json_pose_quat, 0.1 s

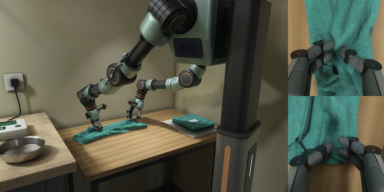R 585 -136 22, 21 25 -95, 98 -6 20, 7, tips 0 -13 146, 12 11 146, -12 11 146. L 604 110 27, 5 -35 -94, -96 24 -14, 6, tips 0 12 146, 12 -11 146, -12 -11 146. Base. Camera -364 858 520, 63 -74 -24, -76 -65 1
{"right": {"position": [0.585, -0.136, 0.022], "rotation": [0.014, -0.711, -0.684, -0.165], "gripper": 0.007, "thumb": [0.000, -0.013, 0.146], "index": [0.012, 0.011, 0.146], "middle": [-0.012, 0.011, 0.146]}, "left": {"position": [0.604, 0.110, 0.027], "rotation": [0.088, 0.596, -0.782, 0.156], "gripper": 0.006, "thumb": [0.000, 0.012, 0.146], "index": [0.012, -0.011, 0.146], "middle": [-0.012, -0.011, 0.146]}, "base": [0.000, 0.000, 0.000]}

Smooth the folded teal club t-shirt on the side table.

{"right": {"position": [0.585, -0.143, 0.022], "rotation": [0.014, -0.711, -0.684, -0.163], "gripper": 0.008, "thumb": [0.000, -0.015, 0.146], "index": [0.012, 0.011, 0.147], "middle": [-0.012, 0.011, 0.147]}, "left": {"index": [0.012, -0.011, 0.147], "middle": [-0.012, -0.011, 0.147]}}
